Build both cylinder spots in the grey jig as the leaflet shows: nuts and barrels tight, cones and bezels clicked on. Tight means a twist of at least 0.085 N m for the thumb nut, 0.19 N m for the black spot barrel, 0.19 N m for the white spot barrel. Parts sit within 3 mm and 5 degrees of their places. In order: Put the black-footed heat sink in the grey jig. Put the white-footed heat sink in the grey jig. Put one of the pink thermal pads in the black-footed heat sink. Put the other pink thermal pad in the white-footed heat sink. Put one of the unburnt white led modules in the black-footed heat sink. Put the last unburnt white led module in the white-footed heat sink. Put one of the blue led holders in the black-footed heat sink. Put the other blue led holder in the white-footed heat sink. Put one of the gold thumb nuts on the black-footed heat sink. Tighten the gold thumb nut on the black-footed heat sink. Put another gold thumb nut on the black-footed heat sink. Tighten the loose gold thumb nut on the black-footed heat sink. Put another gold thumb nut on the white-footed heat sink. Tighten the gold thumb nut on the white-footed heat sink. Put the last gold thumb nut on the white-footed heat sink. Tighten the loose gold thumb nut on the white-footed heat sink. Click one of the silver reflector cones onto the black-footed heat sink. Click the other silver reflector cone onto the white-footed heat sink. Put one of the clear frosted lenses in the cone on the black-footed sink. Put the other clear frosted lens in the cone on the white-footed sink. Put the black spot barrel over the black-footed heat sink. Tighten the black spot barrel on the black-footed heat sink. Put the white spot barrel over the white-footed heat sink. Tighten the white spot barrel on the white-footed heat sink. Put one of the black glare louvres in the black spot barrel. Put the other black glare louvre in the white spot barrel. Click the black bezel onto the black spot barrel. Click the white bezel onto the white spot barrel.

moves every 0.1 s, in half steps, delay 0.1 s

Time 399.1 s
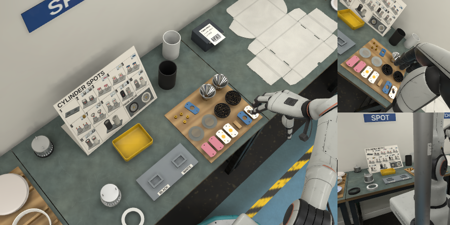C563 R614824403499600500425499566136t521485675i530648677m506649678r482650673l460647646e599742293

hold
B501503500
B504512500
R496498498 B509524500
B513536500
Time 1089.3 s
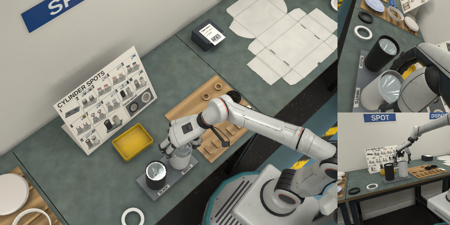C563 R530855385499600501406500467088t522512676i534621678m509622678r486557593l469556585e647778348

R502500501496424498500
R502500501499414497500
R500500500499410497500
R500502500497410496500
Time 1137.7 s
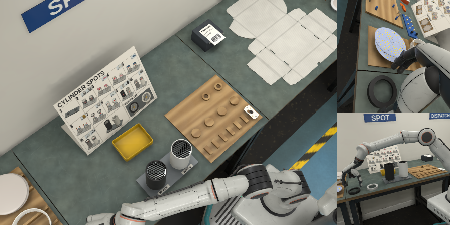C563 R455878300501600501402501479106t521503677i534630678m509630678r486557594l470555585e585800337

R502498501
hold
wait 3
R504496502
hold
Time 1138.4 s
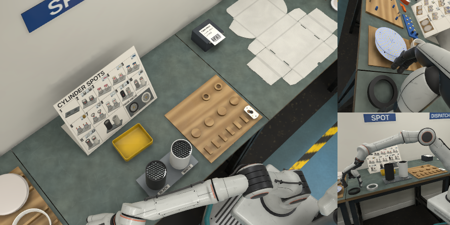C563 R455879300500600500402500479106t521503677i534630678m509630678r486557594l470555585e585800337

R502496501
hold
hold
R502506501
R502516501
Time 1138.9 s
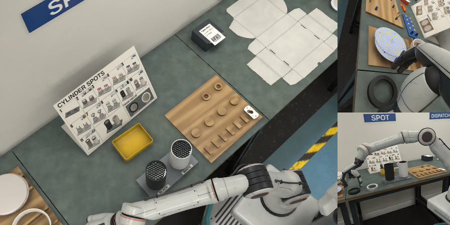C563 R455879300500600500402500479106t521503677i534630678m509630678r486557594l470555585e585800337

R502526501
R502530501
R504528502
R504524500
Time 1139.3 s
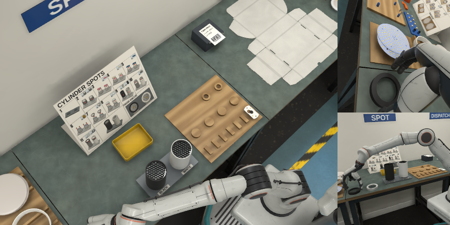C563 R455885300501600500402501479106t521503677i534630678m509630678r486557594l470555585e585801337

R502514501
R502510501
R502504501
hold
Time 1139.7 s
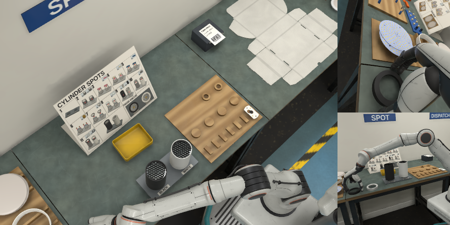C563 R455888300501600500402501479106t521503677i534630678m509630678r486557594l470555585e584801337

hold
Rt500503500i500497500m500497500
Rt500508500i500491500m500492500
Rt500512500i500487500m500488500
Rt500511500i500489500m500489500
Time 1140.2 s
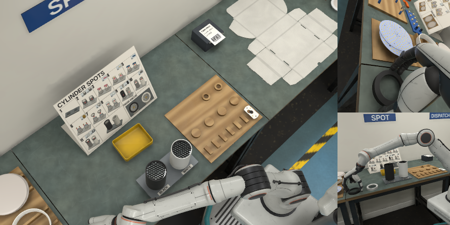C563 R455888300500600500402500479095t521508677i534624678m509625678r486557594l470555585e584801337

Rt500503500i500495500m500495500
Rt501503500i499498500m500498500
Rt501515500i499493500m500494499r500501497l500501497
Rt502526498i499488499m500489498r500500496l501500496
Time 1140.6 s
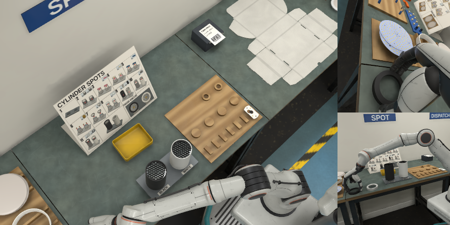C563 R455888300500600500402500479087t521511677i534619678m509619678r486557594l470555584e584801337

Rt501528497i499486499m500487497r500500496l501501496
Rt501529497i499484499m500485498r500500496l501501496
Rr500500496
Rr500501496l500501497
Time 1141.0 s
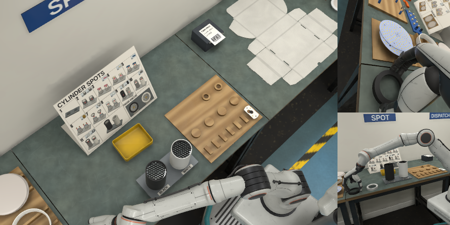C563 R455888300500600500402500479084t521514677i534618678m509619678r486557588l470557579e584801337

Rr500501496l500501497
R503496499
R503484499r499501496l500501497
R502468501
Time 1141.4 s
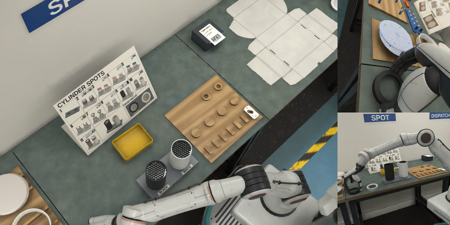C563 R455888300501600500402501479084t521513677i534618678m509618678r486558583l470558575e584801337

R503446504
R507432508500504500500r500502498l500501498
R520420523500508500500
R536416541500510500500
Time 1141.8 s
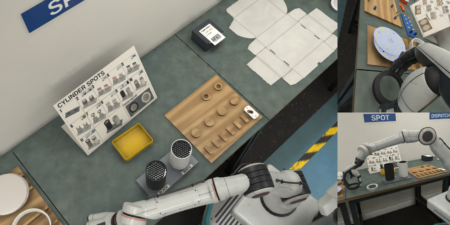C563 R456876301500600500402500481084t521513677i534618678m509618678r486560580l469560573e586799338

R547418560501510498500
R553430567501510498500
R557440571501512498500
R562444575501512498500
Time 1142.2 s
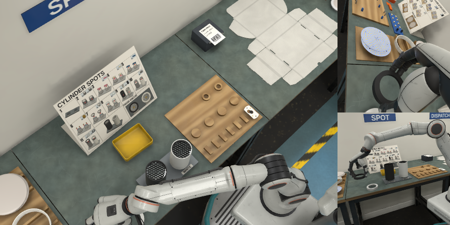C563 R466860314500600500401499489084t521513677i534618678m509618678r486560580l469560572e598790343

R563448578502510496500
R564452581502512496500
R564458581502512496500
R566460581502510496500
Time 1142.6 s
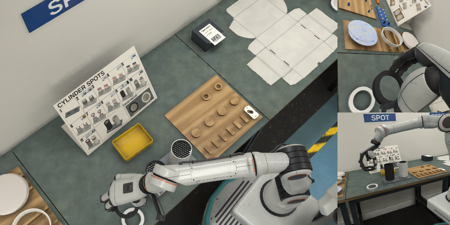C563 R479849331500600499400500498084t521513677i534618678m509618678r486560580l469560572e613783348

R565464583502510496500
R567470584502512496500
R564476581502512496500
R561482577502510496500
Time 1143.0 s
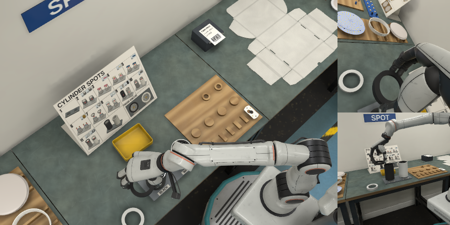C563 R493842348500600499400500506084t521513677i534618678m509618678r486560580l469560572e628779352

R555494567502508496500
R544504553502506496500
R528514535501506498500
R516516518t503529497r499501499
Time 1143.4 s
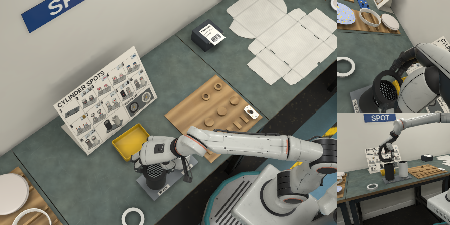C563 R503841361501600499401501512084t521513677i534618678m509618678r486560580l469560572e639778352

R507512508
hold
hold
R502498501501500498500
